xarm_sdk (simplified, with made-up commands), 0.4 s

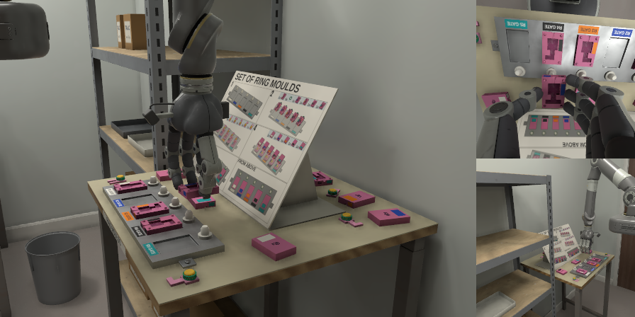R 403 -68 89, 0 3 -100, -1 100 3, 40, tips 0 -36 175, 30 27 178, 0 27 178, -30 27 178. Base. Camera 95 -827 376, 45 85 -28, 89 -46 0
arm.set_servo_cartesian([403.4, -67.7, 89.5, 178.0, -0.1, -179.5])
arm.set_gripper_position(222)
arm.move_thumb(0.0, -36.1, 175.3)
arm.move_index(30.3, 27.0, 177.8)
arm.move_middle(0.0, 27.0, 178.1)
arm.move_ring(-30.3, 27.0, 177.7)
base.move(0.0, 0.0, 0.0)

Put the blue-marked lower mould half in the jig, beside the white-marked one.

arm.set_servo_cartesian([380.5, -11.6, 85.3, 178.2, -0.9, -179.5])
arm.set_gripper_position(141)
arm.move_thumb(0.0, -22.3, 171.9)
arm.move_index(30.3, 19.4, 175.9)
arm.move_middle(0.0, 19.4, 176.1)
arm.move_ring(-30.3, 19.6, 175.8)
base.move(-0.2, 0.0, 0.0)
